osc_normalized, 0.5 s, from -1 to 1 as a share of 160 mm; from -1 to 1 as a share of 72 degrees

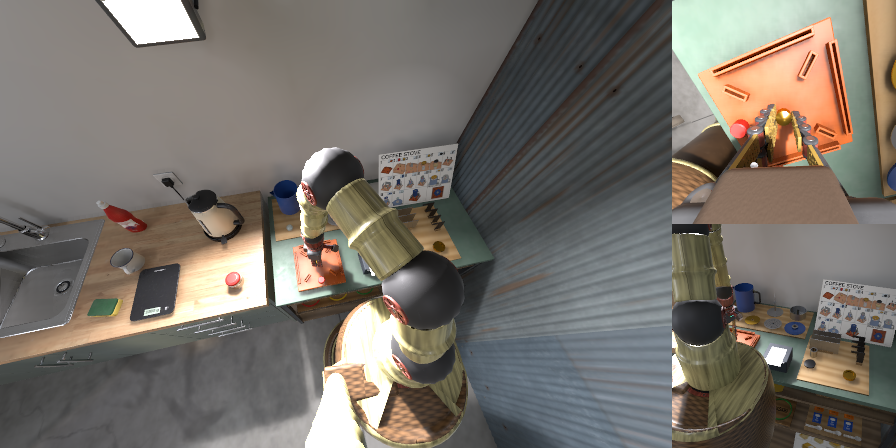R 421 226 918, 0 0 -100, 98 -21 0, 23. Base. Camera 44 188 1895, 50 -6 -87, -11 -99 0

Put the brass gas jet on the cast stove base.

[0.004, -0.003, -0.060, 0.000, 0.000, 0.000, 1.00, 0.000, 0.000, 0.000]
